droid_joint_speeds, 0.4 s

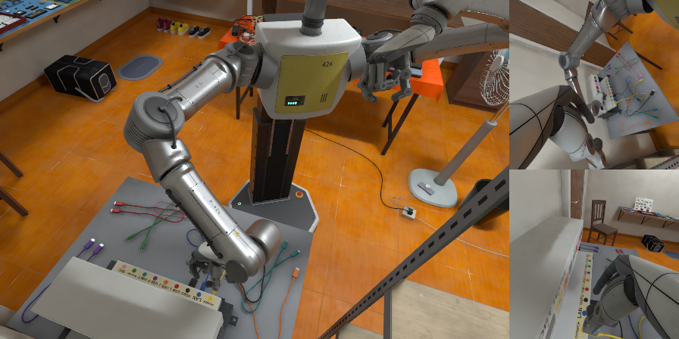R joints 89 59 -106 83 -99 96 4, 610 -416 180, 31 -27 -91, -72 -70 -4, 10, tips 17 32 123, 18 70 124, 7 47 80, -11 43 71. L joints 107 67 -50 135 108 -65 -4, 439 30 568, 51 0 -86, 13 99 8, 17, tips 16 -28 122, 17 -74 123, 7 -47 80, -11 -44 71. Torso joints 773. Base. Camera 879 -369 923, -63 17 -76, 21 98 4

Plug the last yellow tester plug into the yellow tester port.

[-0.21, -0.10, 0.07, -0.37, 0.67, 0.23, 0.92, 0.91, 0.000, 0.000, 0.000, 0.000, 0.000, 0.000, 0.000, 0.000, 0.000, 0.000, 0.000, 0.000, 0.00, 0.00, 0.00, 0.01, 0.00, 0.00, 0.01, 0.84, 0.000, 0.000, 0.000, 0.000, 0.000, 0.000, 0.000, 0.000, 0.000, 0.000, 0.000, 0.000, 0.002, 0.000, 0.000, 0.000]
